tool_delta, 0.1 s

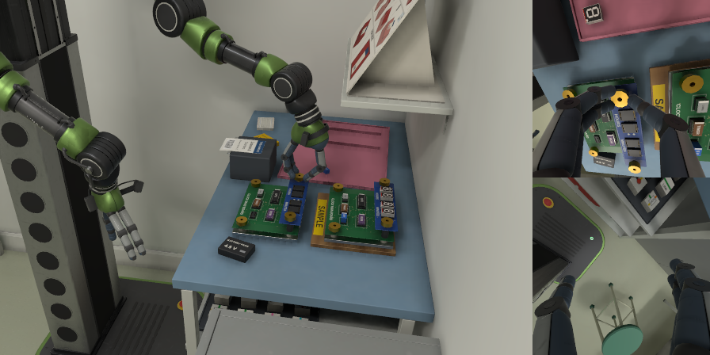R -315 721 917, 23 96 -17, 60 -28 -75, 126, tips 0 -75 146, 12 74 147, -12 74 147. L 95 628 1083, -14 99 7, 89 16 -42, 16, tips 0 17 145, 12 -16 146, -12 -16 146. Base. Camera 1503, 1 51 86, 100 -2 0

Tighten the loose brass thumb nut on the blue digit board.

R500500500500500500500i500500500m500500500 L500499500500498486503t500502500i500497500m500498500 B500500500
